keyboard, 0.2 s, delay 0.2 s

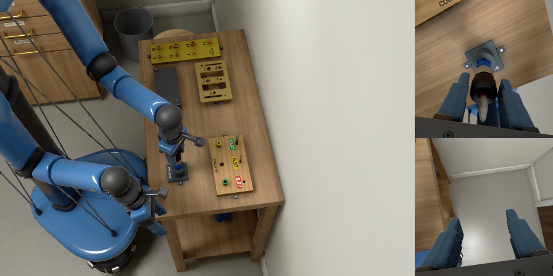R -156 1224 430, 43 88 -18, 10 -24 -96, 60. L -126 1266 670, 0 100 0, -48 0 -88, 40. Base. Camera 1398, -2 87 50, 100 2 0

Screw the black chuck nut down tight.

L> q12 z6
